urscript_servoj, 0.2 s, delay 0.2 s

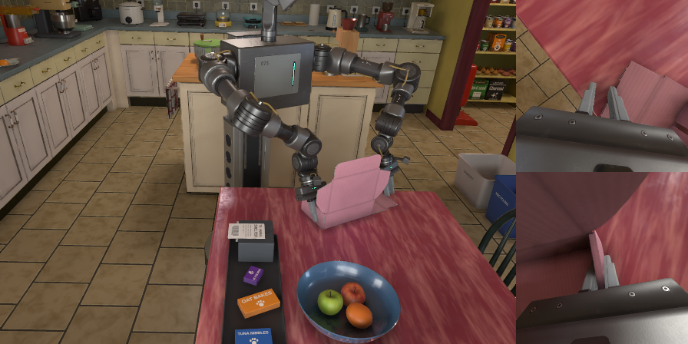R joints 83 8 -118 93 -59 -41 -5, 579 -83 26, 54 -2 -84, -4 -100 0, 9. L joints 88 34 -124 99 -52 -27 -15, 556 297 15, 33 10 -94, 23 -97 -2, 23. Torso joints 717. Base. Camera 1457 -845 832, -76 44 -48, 49 87 3
servoj([1.4487, 0.1423, -2.0562, 1.6172, -1.0238, -0.7071, -0.0862]) # right
rq_move(234) # right
servoj([1.5280, 0.5953, -2.1586, 1.7320, -0.9005, -0.4724, -0.2558]) # left
rq_move(201) # left
set_torso([0.717])
set_base([0.000, 0.000, 0.0000])

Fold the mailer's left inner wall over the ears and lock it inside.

servoj([1.4403, 0.1408, -2.0654, 1.6150, -1.0056, -0.7402, -0.0866]) # right
rq_move(255) # right
servoj([1.5597, 0.7066, -2.1512, 1.8022, -0.7471, -0.4209, -0.3329]) # left
rq_move(199) # left
set_torso([0.713])
set_base([0.000, 0.000, -0.0007])
